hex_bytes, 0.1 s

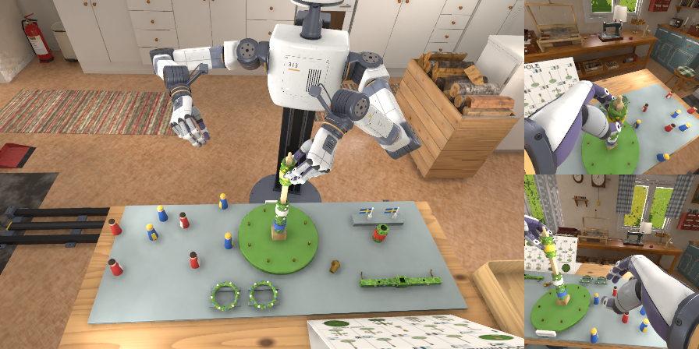R -152 577 691, 54 74 -39, -19 -35 -92, 36, tips 15 21 125, 23 72 126, 6 73 126, -10 40 66, -21 39 60. L 95 552 541, -62 78 3, 6 0 100, 27, tips 16 -23 124, 24 -65 126, 6 -64 125, -10 -43 56, -22 -42 51. Base. Camera 891, 3 72 69, 100 -4 0

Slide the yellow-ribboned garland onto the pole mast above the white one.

800800800800800800A0180080080080080080080080080080080080080080080076E8058B8800800800DFC800800800800800800800800800800800800800800800800800800
